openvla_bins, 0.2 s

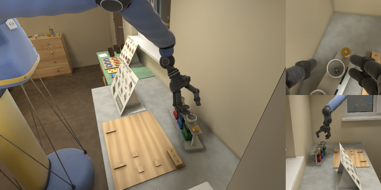R 249 60 812, 48 87 5, -81 47 -36, 66, tips 0 -45 176, 15 43 178, -15 44 178. Base. Camera 1471, -4 -84 -54

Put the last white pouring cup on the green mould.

112 111 110 128 128 128 110 128 128 128 128 128 128 128 128 128 128 128 128
